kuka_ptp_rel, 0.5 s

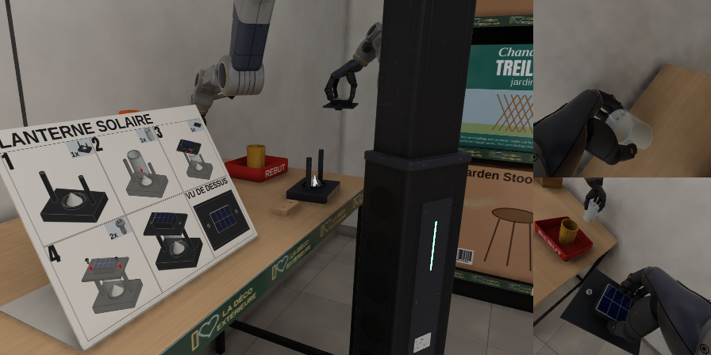R joints 24 30 7 82 32 -98 -65, 507 -321 226, 0 0 -100, 74 67 0, 44, tips 15 15 124, 22 74 125, 4 74 125, -13 75 121, -28 70 110. L joints -8 36 0 44 -15 -46 24, 656 155 85, 0 0 -100, -98 -17 0, 51, tips 15 -13 124, 21 -79 125, 4 -79 125, -12 -72 122, -28 -74 109. Torso joints 806. Base. Camera -654 625 352, 84 -47 -26, -49 -87 0

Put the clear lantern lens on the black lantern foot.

R: PTP_REL {A1 -0.01, A2 0.04, A3 -0.01, A4 -0.08, A5 -0.02, A6 0.03, A7 0.01}
R: GRIP(29.4)
L: PTP_REL {A1 -1.12, A2 -9.54, A3 0.06, A4 25.79, A5 2.10, A6 -16.04, A7 -3.48}
L: GRIP(35.8)
